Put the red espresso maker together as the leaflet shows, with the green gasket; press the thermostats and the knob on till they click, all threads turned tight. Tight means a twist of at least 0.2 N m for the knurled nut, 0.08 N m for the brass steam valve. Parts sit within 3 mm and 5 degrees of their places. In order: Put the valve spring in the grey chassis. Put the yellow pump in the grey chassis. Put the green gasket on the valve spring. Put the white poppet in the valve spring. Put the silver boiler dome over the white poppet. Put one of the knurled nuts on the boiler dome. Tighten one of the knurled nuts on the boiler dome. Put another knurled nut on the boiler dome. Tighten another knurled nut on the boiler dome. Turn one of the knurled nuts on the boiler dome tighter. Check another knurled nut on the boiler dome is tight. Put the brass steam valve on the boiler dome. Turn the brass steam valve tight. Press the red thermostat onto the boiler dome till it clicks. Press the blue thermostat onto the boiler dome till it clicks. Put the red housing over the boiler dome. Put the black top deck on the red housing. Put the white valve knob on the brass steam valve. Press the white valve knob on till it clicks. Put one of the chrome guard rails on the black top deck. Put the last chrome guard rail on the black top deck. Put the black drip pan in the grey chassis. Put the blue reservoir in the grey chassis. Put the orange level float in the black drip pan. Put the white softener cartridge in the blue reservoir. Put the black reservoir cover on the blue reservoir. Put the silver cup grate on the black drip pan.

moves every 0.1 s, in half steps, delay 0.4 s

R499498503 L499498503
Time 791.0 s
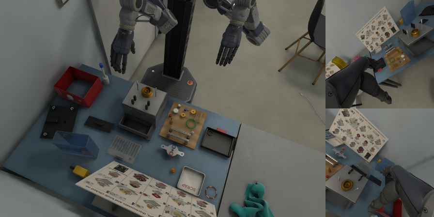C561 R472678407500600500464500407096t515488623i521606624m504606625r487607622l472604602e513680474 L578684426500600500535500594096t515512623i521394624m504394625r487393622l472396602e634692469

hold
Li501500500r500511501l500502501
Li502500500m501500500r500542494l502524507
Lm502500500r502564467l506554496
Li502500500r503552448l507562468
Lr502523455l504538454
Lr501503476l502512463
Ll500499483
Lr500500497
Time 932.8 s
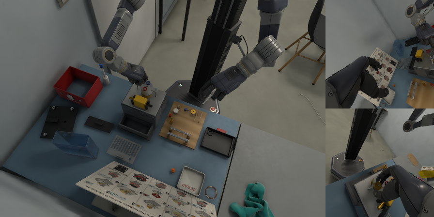C561 R479710403500600500599500513021t515528625i524565626m506563625r490540566l479539559e476642466 L551662355477597488586526544064t515493625i524414626m507414626r490459566l479461559e622673414

Rt501514497i499494499m500497498r500500497l500500497
Rl501500497
R502498503500502500500i499494499r500500497
R502498503500508500500m499495498r500500497l501501498
R502498503500516500500l500500498
R502500503500548500500t503512497r500500497l500500498
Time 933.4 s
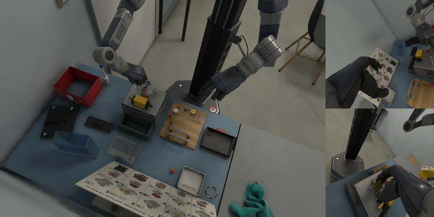C561 R479710403500600500599500513019t514530624i524564626m507562625r490540563l479539557e476642466 L551662355477597488586526544064t515493625i524414626m507414626r490459566l479461559e622673414

R503500505500582500500i499493498l500500498
R501500506498596501500t503513497r500501497l500501498e498562607
R503500505500600500500t503515496l500501498
R503500505500600500500t503516496i499492498m500495498l500501498
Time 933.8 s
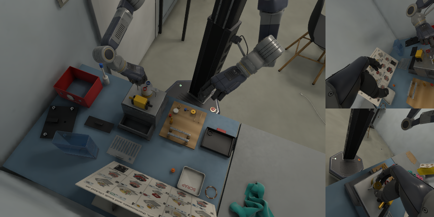C561 R479710403500600500600500502018t514529624i524564626m506561625r490540561l479540555e475646472 L551662355477597488586526544064t515493625i524414626m507414626r490459566l479461559e622673414

R505500504500600500500r499501499
R505500502500600500500l500501499
R505500502500600500500
R505500502498600501500t505516496r500501499
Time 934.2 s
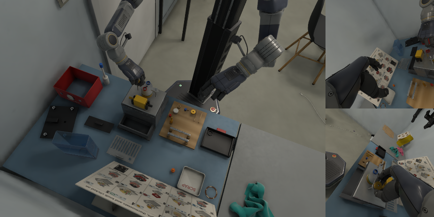C561 R479710404500600500569500427018t513530624i524563626m506562625r490541558l479541552e478660494 L551662355477597488586526544064t515493625i524414626m507414626r490459566l479461559e622673413

R505500502498600501500
R506500499500600500500
R506500499503600501500
R506500499501600502500e508500461
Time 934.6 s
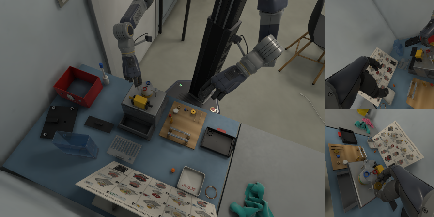C561 R479710404501600500499500400018t513530624i524563626m506562625r490542557l478542551e494671504 L551662355477597488586526544064t515493625i524414626m507414626r490459566l479461559e622673413

R506500499501600502500
R503500498501600502500t506516495i498493497m500493497r500501499
R505500497501596502500
R505498497501562502500
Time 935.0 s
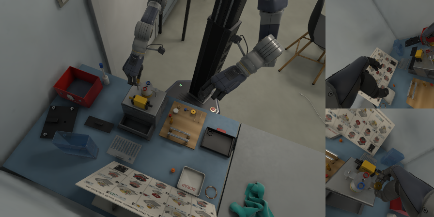C561 R479710404501600500430501429018t513530625i524563626m506562625r490542556l478542551e504675500 L551662355477597488586526544064t515493625i524414626m507414626r490459566l479461559e622673413

R503498498501522502500
hold
hold
R501498502500500500500
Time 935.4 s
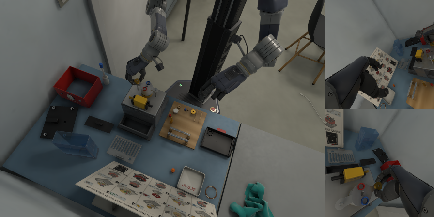C561 R480710404501600500401501483018t514530624i524563625m506563625r490543556l478542551e501671486 L551662355477597488586526544064t515493625i524414626m507414626r490459566l479461559e622673413

hold
hold
hold
R501498502500500500500
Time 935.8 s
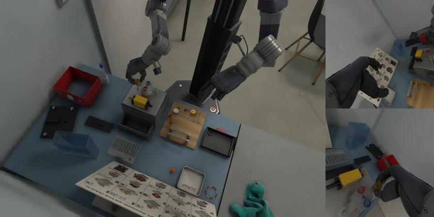C561 R480710404500600500401500488018t515530624i524564625m506563625r490543556l478542551e501671486 L551662355477597488586526544064t515493625i524414626m507414626r490459566l479461559e622673413

hold
Rt503514496i499491498
hold
R501498502
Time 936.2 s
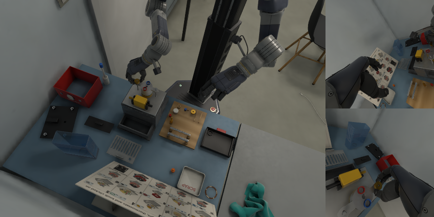C561 R480710404501600500401501488018t515530624i524564625m506562625r490543556l478542551e501671486 L551662355477597488586526544064t515493625i524414626m507414626r490459566l479461559e622673413

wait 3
R502500499t502512497i498492498m500494498
R502500496500498500500t501505499i499497499m500498499
Rt500499500i500501500m500501500
R503500498500498500500t501498500i501502500m500502500
R503500498500492500500t501497500i500503500m500503500
R502498499500480500500t501496500i500504500m500504500
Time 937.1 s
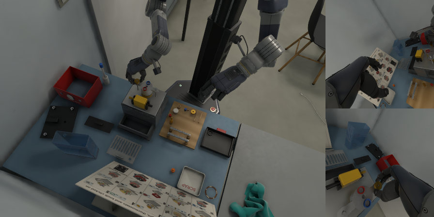C561 R480710404500600500401500488018t515530625i524564626m506562625r490543556l478542551e501671485 L551662355477597488586526544064t515493625i524414626m507414626r490459566l479461559e622673413

R501500502500448500500m500504500r500499504l500499503
R501500506500416500500t500498500m501503500
R499498507497402499500m501501500r500498507l501498506
R498498505497400499500t499500500l500499503e509508557
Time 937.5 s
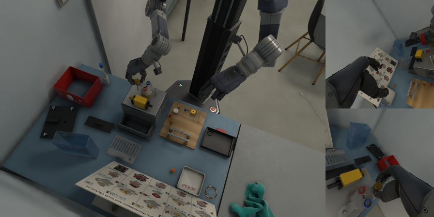C561 R480710404500600500402500483024t516527625i524566626m506566625r490543556l478542551e501671487 L551662355477597488586526544064t515493625i524414626m507414626r490459566l479461559e622673413

R499500503498402501500r500500504l500500503
R499500503498404501500r500500502l500500502
R499500503500404500500r500500502
R499498503499402498500
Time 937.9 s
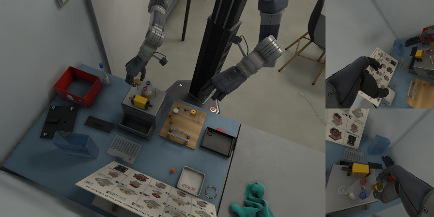C561 R480710404501600501431501428030t516525625i524569626m506569625r490541561l478540556e505675501 L551662355477596488586526544064t515493625i524414626m507414626r490459566l479461559e622673413

R499498503499400498500r500500502l500500501
R498498504499400498500r500499501
R499498503501400497500
R501498502501400497500l501499501
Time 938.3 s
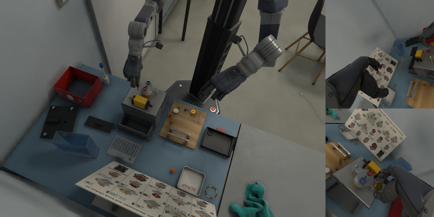C561 R480710404499600501498501400030t515525625i524569626m507569625r490541565l478540558e494671503 L551662355477597488586526544064t515493625i524414626m507414626r490459566l479461559e622673413

R503496501499400498500
R502496499499400498500
R502496499500400500500
R503496501500404500500
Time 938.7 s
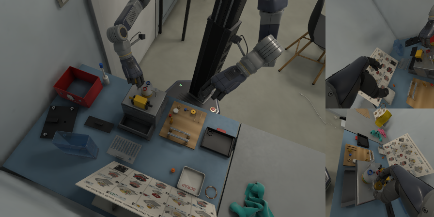C561 R479710404500600501568501427029t515525625i524569626m507569625r490540566l478540559e478659492 L551662355477597488586526544064t515493625i524414626m507414626r490459566l479461559e622673413

R503496501499438498500
hold
hold
hold
